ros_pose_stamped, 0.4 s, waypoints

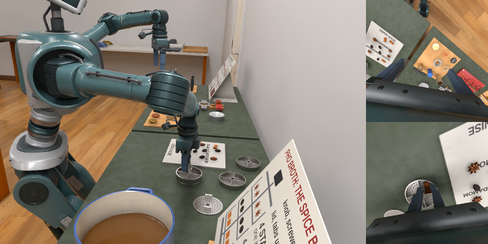R 409 -213 38, 1 0 -100, 57 82 0, 23. L 424 240 310, 0 0 -100, 0 100 0, 110. Base. Camera 100 -1020 531, 32 88 -36, 95 -32 4
right_pose: {position: {x: 0.4091, y: -0.2125, z: 0.0379}, orientation: {x: 0.297, y: 0.955, z: -0.001, w: 0.003}}
right_gripper: {position: 0.0231}
left_pose: {position: {x: 0.4243, y: 0.2402, z: 0.3103}, orientation: {x: 0.000, y: -1.000, z: 0.000, w: 0.000}}
left_gripper: {position: 0.1100}
base: {forward: 0.0000, left: 0.0000, turn_left: 0.000}

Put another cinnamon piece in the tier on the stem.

right_pose: {position: {x: 0.4006, y: -0.2027, z: 0.0853}, orientation: {x: 0.297, y: 0.955, z: -0.001, w: 0.003}}
base: {forward: -0.0001, left: 0.0000, turn_left: 0.000}
